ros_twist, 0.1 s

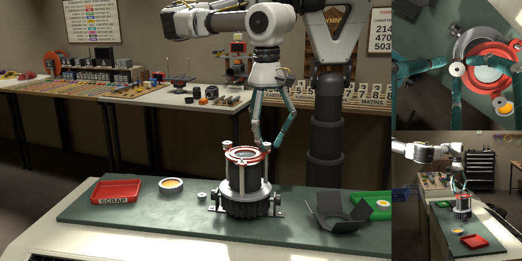R 528 -272 1037, 0 1 -100, 4 -100 -1, 33, tips 0 -23 199, 20 11 200, -20 11 199. Base. Camera 1385 -335 1364, -94 -12 -32, -11 99 -5

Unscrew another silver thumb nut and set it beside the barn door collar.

twist: {linear: {x: 0.000, y: 0.000, z: 0.000}, angular: {x: 0.00, y: 0.00, z: 0.00}}
gripper: {position: 0.033}
thumb: {thumb_x: 0.000, thumb_y: 0.000, thumb_z: 0.000}
index: {index_x: 0.000, index_y: 0.000, index_z: 0.000}
middle: {middle_x: 0.000, middle_y: 0.000, middle_z: 0.000}
cmd_vel: {linear: {x: 0.000, y: 0.000}, angular: {z: 0.00}}
